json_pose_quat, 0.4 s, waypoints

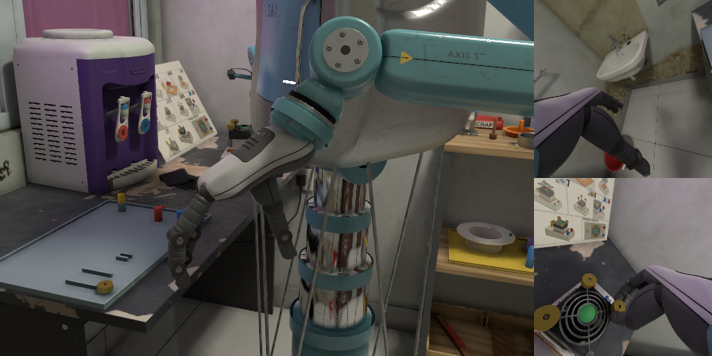R -119 -639 843, 1 0 -100, -47 -88 -1, 17, tips 13 28 125, 24 60 125, 6 60 125. L 350 340 921, 0 0 -100, -100 0 0, 96, tips 15 12 123, 21 -106 124, 4 -106 125. Base. Camera 533 788 1163, -41 -86 -31, -90 43 2
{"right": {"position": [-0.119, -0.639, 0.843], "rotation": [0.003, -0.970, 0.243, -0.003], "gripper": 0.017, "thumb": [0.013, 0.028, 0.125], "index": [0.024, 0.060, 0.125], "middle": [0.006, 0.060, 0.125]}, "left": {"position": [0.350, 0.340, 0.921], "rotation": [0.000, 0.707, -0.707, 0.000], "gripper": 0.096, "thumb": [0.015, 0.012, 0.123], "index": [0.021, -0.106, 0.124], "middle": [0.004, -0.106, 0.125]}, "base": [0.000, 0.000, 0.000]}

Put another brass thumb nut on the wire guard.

{"right": {"position": [-0.119, -0.640, 0.842], "rotation": [0.001, -0.770, 0.638, 0.000], "gripper": 0.003, "thumb": [0.017, 0.040, 0.122], "index": [0.023, 0.057, 0.124], "middle": [0.006, 0.057, 0.124]}}
